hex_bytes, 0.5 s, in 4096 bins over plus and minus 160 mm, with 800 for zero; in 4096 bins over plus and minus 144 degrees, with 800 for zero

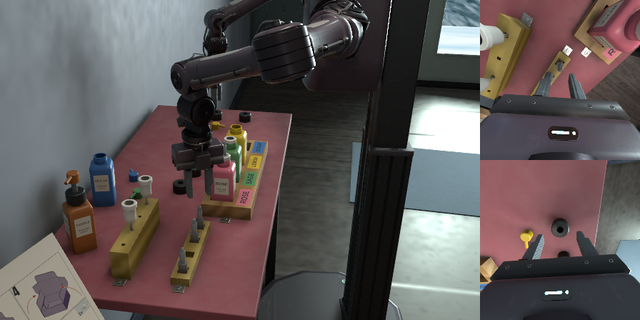R -77 691 1852, 0 100 0, 16 0 99, 66. L -90 640 1113, 0 100 0, 93 0 36, 34. Base. Camera 762, 0 45 89, 100 -1 0

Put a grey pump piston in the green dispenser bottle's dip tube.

80080080080080080066780F808948800800800AFD800800800
